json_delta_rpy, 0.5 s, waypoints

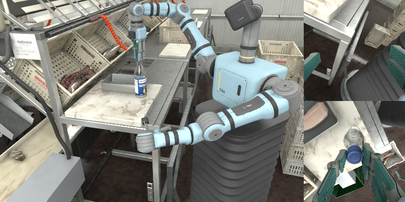R 300 -453 308, 0 0 -100, -25 97 0, 30. L 407 -106 62, -56 -67 -49, -83 44 33, 120. Camera 838 664 708, -42 -77 -48, -87 49 -3

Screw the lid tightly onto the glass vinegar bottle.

{"right": {"position": {"x": -0.3, "y": 0.2, "z": -8.4}, "rotation": {"roll": -0.1, "pitch": 0.1, "yaw": 0.0}, "grip": 0.00}, "left": {"position": {"x": -0.3, "y": 0.8, "z": 0.2}}}
